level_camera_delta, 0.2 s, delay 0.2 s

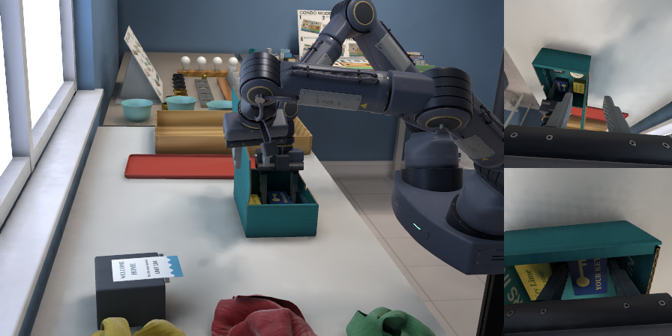R 89 576 1444, 3 99 -14, 99 -1 14, 60. L 16 391 1173, -3 82 56, -98 8 -17, 45. Base. Camera 596, 1 33 94, 100 -4 0

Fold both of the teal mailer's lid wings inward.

R501481500500500500500 L500500500 B500500500
